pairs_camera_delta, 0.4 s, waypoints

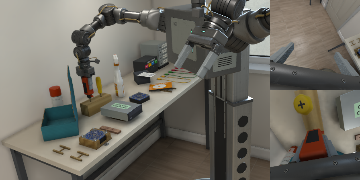R -272 -19 1753, 10 93 36, 75 16 -64, 42. L 154 -61 861, -51 86 5, -37 -27 89, 110. Base. Camera 1520, -10 -93 -35

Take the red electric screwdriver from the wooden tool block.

R: position x=-1 y=-9 z=-3 grip=-10 | base forward=+0 left=+0 turn_left=+0.0
